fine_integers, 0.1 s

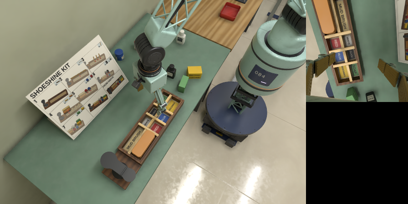R 656 -406 934, 2 0 -100, -33 -94 0, 148. Camera 1062 -119 1814, -40 -27 -88, -55 83 0
65604,-40573,93363,-30941,5331,-237,14776

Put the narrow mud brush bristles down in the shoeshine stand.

60749,-42838,93563,-30655,6808,-45,14773
